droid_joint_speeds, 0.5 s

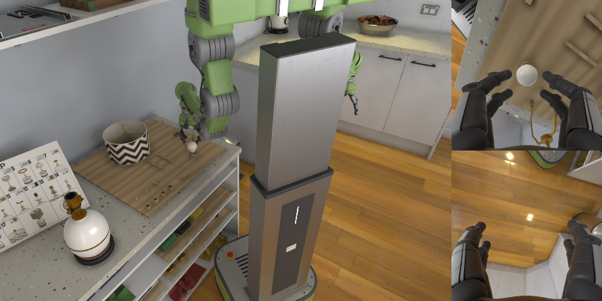R joints 66 1 15 97 60 -148 -51, 233 -543 938, 0 0 -100, 71 71 0, 126, tips 18 -74 147, 18 74 147, -18 74 147, -18 -74 147. L joints -2 -17 37 77 140 119 21, 428 185 867, 0 0 -100, 50 86 0, 48, tips 18 32 147, 18 -32 147, -18 -32 147, -18 32 147. Torso joints 841. Base. Camera -762 535 1734, 72 -32 -61, -42 -90 -3

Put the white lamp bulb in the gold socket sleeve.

[0.00, 0.00, 0.00, 0.00, 0.00, 0.00, 0.00, 0.00, 0.000, 0.000, 0.000, 0.000, 0.000, 0.000, 0.000, 0.000, 0.000, 0.000, 0.000, 0.000, 0.00, 0.03, -0.06, -0.03, 0.05, -0.09, 0.05, 0.62, 0.000, 0.000, 0.000, 0.000, 0.000, 0.000, 0.000, 0.000, 0.000, 0.000, 0.000, 0.000, 0.000, 0.000, 0.000, 0.000]
